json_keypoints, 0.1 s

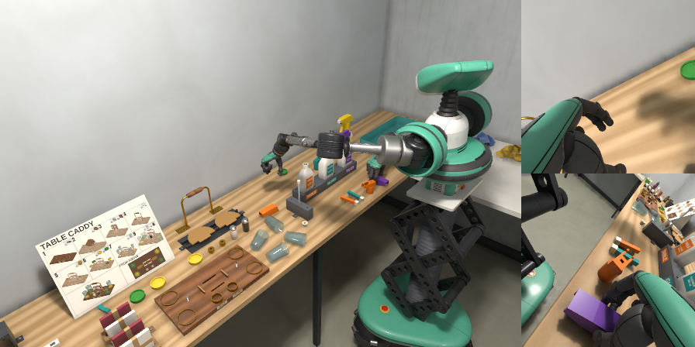R 343 -112 29, 0 0 -100, 1 100 0, 28, tips 15 21 125, 24 64 126, 6 64 125, -10 40 66, -21 39 59. L 639 337 162, -8 -3 -100, -97 -22 9, 56, tips 15 -11 125, 24 -82 126, 7 -82 125, -10 -41 66, -22 -39 60. Base. Camera -483 1370 1100, 65 -55 -52, -68 -73 -7
{"right": {"points": [343.9, -112.5, 148.5, 343.3, -136.0, 28.4, 343.7, -88.3, 28.6], "thumb": [14.6, 21.1, 124.5], "index": [24.5, 63.5, 125.7], "middle": [6.2, 64.1, 125.3], "ring": [-10.2, 40.3, 65.9], "little": [-21.5, 38.8, 59.4]}, "left": {"points": [648.9, 340.2, 281.1, 602.1, 328.1, 164.9, 675.5, 345.0, 158.2], "thumb": [14.6, -11.2, 124.6], "index": [23.5, -81.8, 125.5], "middle": [6.7, -81.9, 125.4], "ring": [-9.6, -40.7, 66.2], "little": [-21.6, -39.1, 59.7]}, "base": [0.0, 0.0, 0.000]}

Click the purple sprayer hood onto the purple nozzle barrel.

{"right": {"points": [344.0, -112.5, 150.2, 343.5, -127.3, 30.1, 343.8, -96.9, 30.2], "thumb": [18.6, 57.1, 111.5], "index": [21.5, 47.5, 119.7], "middle": [5.2, 48.1, 118.3], "ring": [-10.2, 40.4, 63.0], "little": [-20.6, 38.9, 56.6]}, "left": {"points": [648.9, 340.1, 281.1, 601.9, 328.0, 165.0, 675.7, 345.0, 158.2], "thumb": [14.7, -11.3, 124.7], "index": [23.5, -82.0, 125.6], "middle": [6.6, -82.0, 125.4], "ring": [-9.6, -40.7, 66.3], "little": [-21.4, -39.1, 59.8]}, "base": [0.1, 0.2, 0.000]}
